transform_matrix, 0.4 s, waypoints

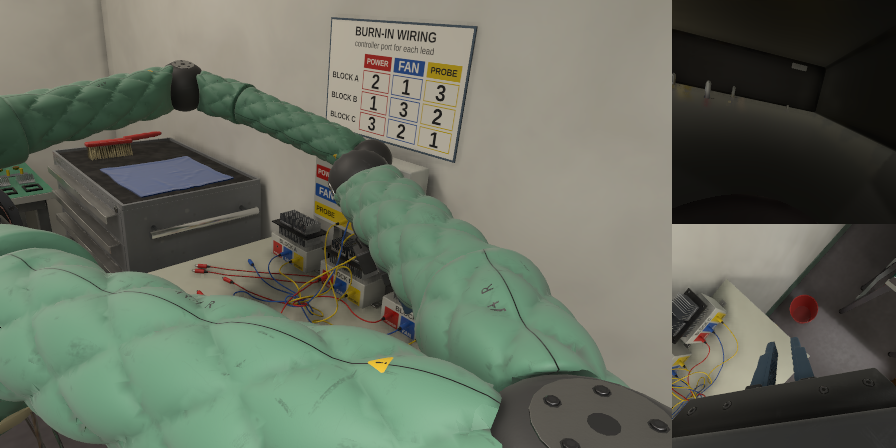R 596 -402 1089, 35 -24 -91, -57 -82 0, 20. L 866 -108 1008, 27 0 -96, 0 -100 0, 11. Base. Camera 69 -782 1476, 64 66 -39, 74 -67 6
right matrix: 0.745 -0.570 0.347 0.596 -0.516 -0.822 -0.241 -0.402 0.422 0.000 -0.906 1.089; gripper: 0.020
left matrix: 0.961 0.001 0.275 0.866 0.001 -1.000 0.001 -0.108 0.275 -0.001 -0.961 1.008; gripper: 0.011
base: 0.000 0.000 0.000

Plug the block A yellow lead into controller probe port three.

right matrix: 0.745 -0.570 0.347 0.596 -0.516 -0.822 -0.241 -0.402 0.423 0.000 -0.906 1.089; gripper: 0.019
left matrix: 0.948 -0.004 0.317 0.868 -0.005 -1.000 0.002 -0.108 0.317 -0.004 -0.948 1.009; gripper: 0.009
